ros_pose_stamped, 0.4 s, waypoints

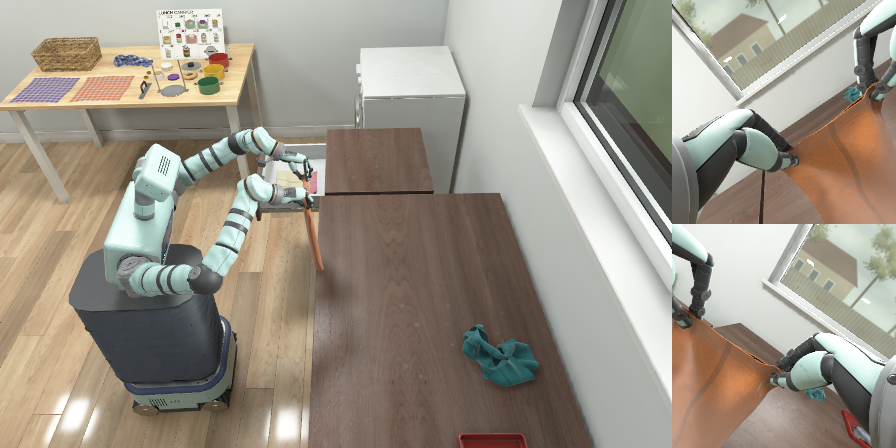R 654 -67 1152, 33 26 -91, 94 0 34, 0, tips 14 34 105, 20 44 106, 3 41 105. L 654 67 1151, 33 -26 -91, -94 0 -34, 0, tips 11 -30 105, 14 -41 105, 4 -41 106. Base. Camera 728 -1210 2169, 1 72 -70, 100 -4 -3
right_pose: {position: {x: 0.6541, y: -0.0667, z: 1.1522}, orientation: {x: 0.674, y: 0.707, z: 0.214, w: 0.031}}
right_gripper: {position: 0.0000}
right_thumb: {thumb_x: 0.0138, thumb_y: 0.0339, thumb_z: 0.1054}
right_index: {index_x: 0.0198, index_y: 0.0439, index_z: 0.1061}
right_middle: {middle_x: 0.0033, middle_y: 0.0415, middle_z: 0.1055}
left_pose: {position: {x: 0.6543, y: 0.0669, z: 1.1512}, orientation: {x: -0.674, y: 0.707, z: -0.212, w: 0.032}}
left_gripper: {position: 0.0000}
left_thumb: {thumb_x: 0.0112, thumb_y: -0.0296, thumb_z: 0.1054}
left_index: {index_x: 0.0143, index_y: -0.0413, index_z: 0.1049}
left_middle: {middle_x: 0.0038, middle_y: -0.0414, middle_z: 0.1059}
base: {forward: 0.0000, left: 0.0000, turn_left: 0.000}

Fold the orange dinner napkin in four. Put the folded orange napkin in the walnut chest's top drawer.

right_pose: {position: {x: 0.6542, y: -0.0660, z: 1.1521}, orientation: {x: 0.674, y: 0.707, z: 0.214, w: 0.031}}
right_thumb: {thumb_x: 0.0139, thumb_y: 0.0511, thumb_z: 0.0986}
right_index: {index_x: 0.0168, index_y: 0.0318, index_z: 0.1010}
right_middle: {middle_x: 0.0038, middle_y: 0.0361, middle_z: 0.1028}
left_pose: {position: {x: 0.6545, y: 0.0678, z: 1.1510}, orientation: {x: -0.674, y: 0.707, z: -0.212, w: 0.032}}
left_gripper: {position: 0.0005}
left_thumb: {thumb_x: 0.0138, thumb_y: -0.0473, thumb_z: 0.0994}
left_index: {index_x: 0.0162, index_y: -0.0311, index_z: 0.1007}
left_middle: {middle_x: 0.0039, middle_y: -0.0364, middle_z: 0.1027}
base: {forward: -0.0052, left: 0.1321, turn_left: 0.000}
